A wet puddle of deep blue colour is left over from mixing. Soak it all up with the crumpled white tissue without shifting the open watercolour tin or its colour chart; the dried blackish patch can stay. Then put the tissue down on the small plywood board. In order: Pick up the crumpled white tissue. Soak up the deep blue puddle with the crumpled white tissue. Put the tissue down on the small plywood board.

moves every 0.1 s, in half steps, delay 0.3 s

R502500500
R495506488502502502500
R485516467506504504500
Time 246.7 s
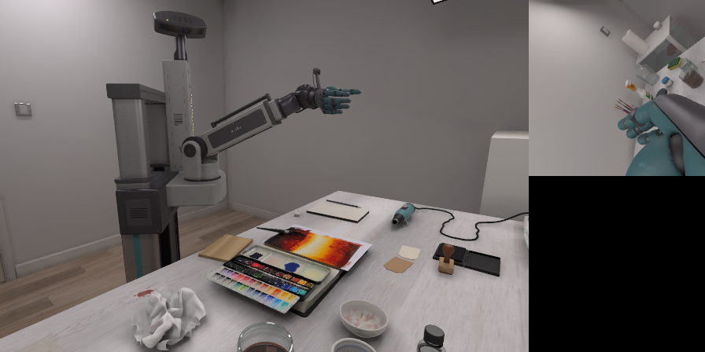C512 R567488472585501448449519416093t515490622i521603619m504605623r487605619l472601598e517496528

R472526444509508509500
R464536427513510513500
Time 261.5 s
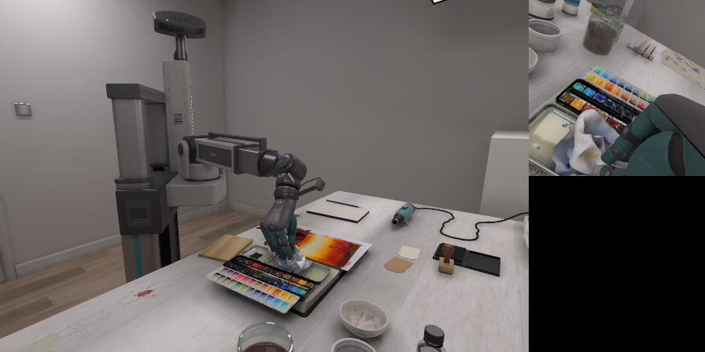C512 R515587410518597487441500419000t516541622i522553621m504549624r488547620l472550606e503539461

hold
hold
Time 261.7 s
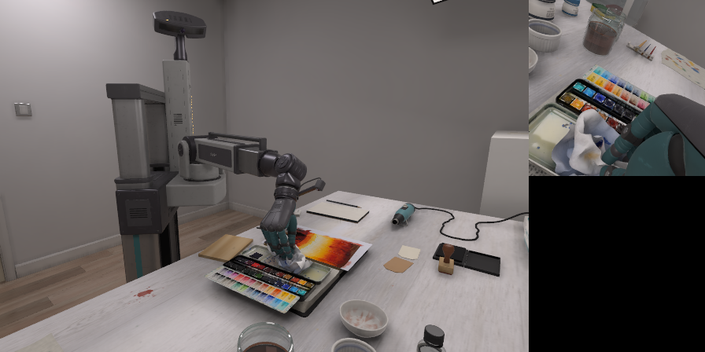C512 R515587410518597487441500419000t516541622i522553621m504549624r488547620l472550606e503539461

hold
hold
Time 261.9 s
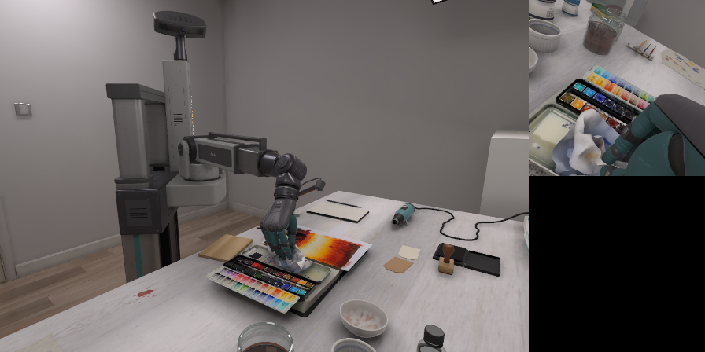C512 R515587410518597487441500419000t516541622i522553621m504549624r488547620l472550606e503539461

hold
hold
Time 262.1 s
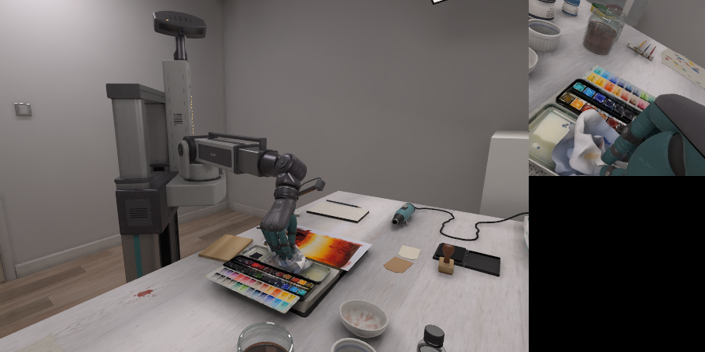C512 R515587410518597487441500419000t516541622i522553621m504549624r488547620l472550606e503539461

hold
hold
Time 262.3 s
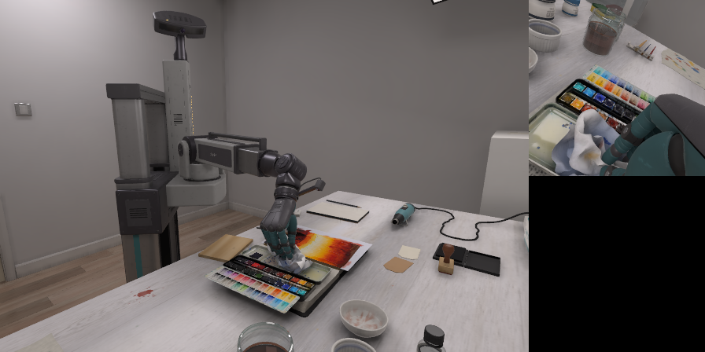C512 R515587410518597487441500419000t516541622i522553621m504549624r488547620l472550606e503539461

hold
hold
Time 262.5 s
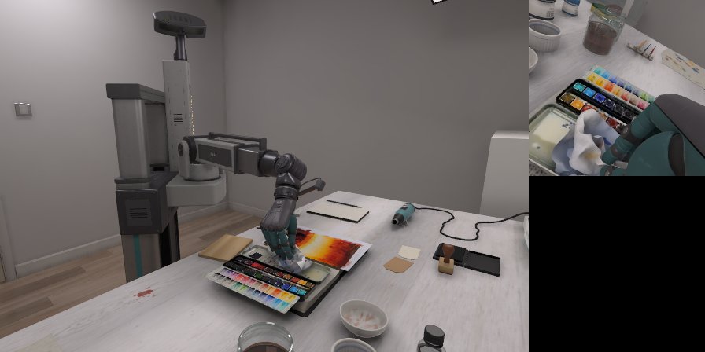C512 R515587410518597487441500419000t516541622i522553621m504549624r488547620l472550606e503539461

hold
hold
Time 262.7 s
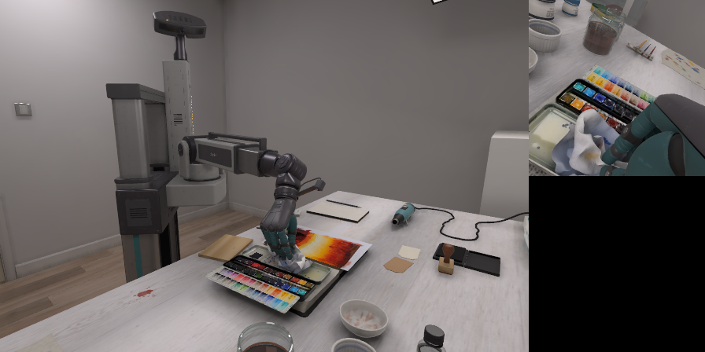C512 R515587410518597487441500419000t516541622i522553621m504549624r488547620l472550606e503539461

hold
hold
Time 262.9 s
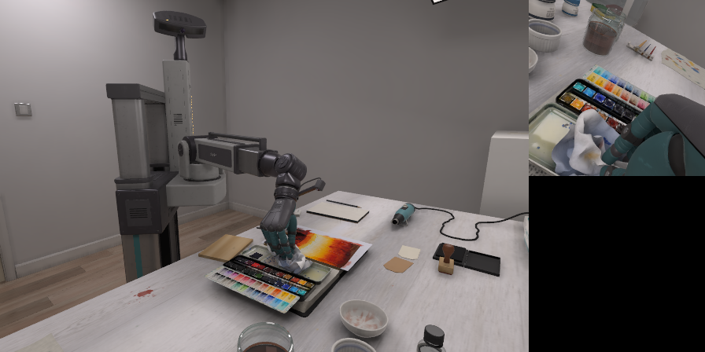C512 R515587410518597487441500419000t516541622i522553621m504549624r488547620l472550606e503539461

hold
hold
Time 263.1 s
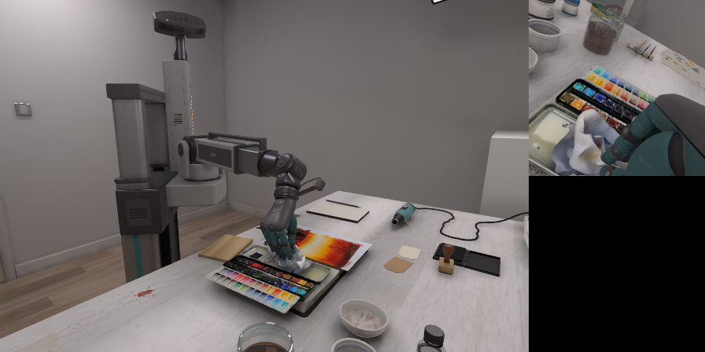C512 R515587410518597487441500419000t516541622i522553621m504549624r488547620l472550606e503539461

hold
hold
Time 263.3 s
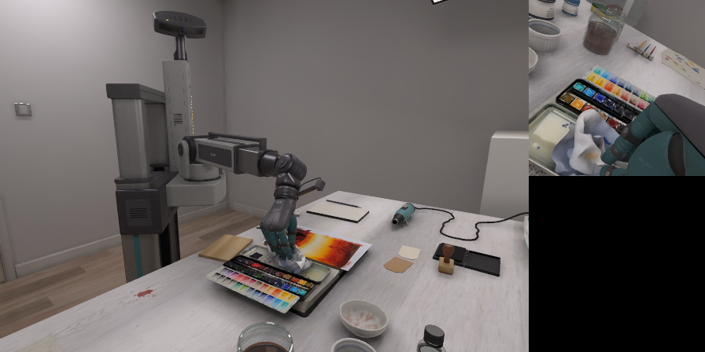C512 R515587410518597487441500419000t516541622i522553621m504549624r488547620l472550606e503539461

hold
hold
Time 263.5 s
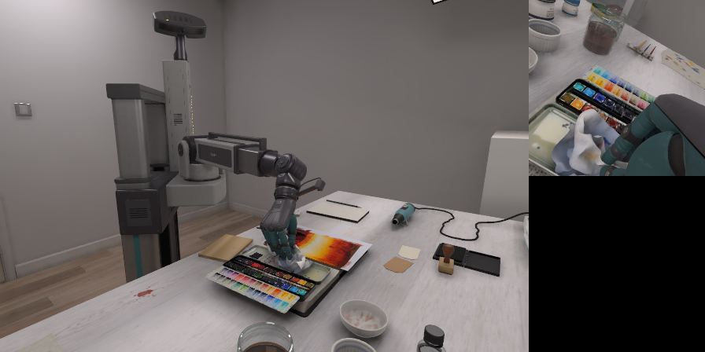C512 R515587410518597487441500419000t516541622i522553621m504549624r488547620l472550606e503539461

hold
hold
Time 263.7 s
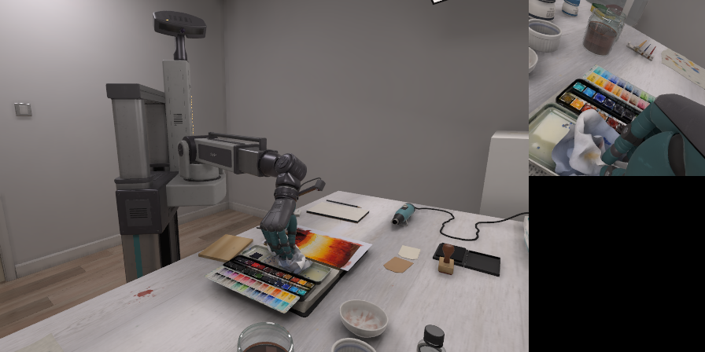C512 R515587410518597487441500419000t516541622i522553621m504549624r488547620l472550606e503539461

hold
hold
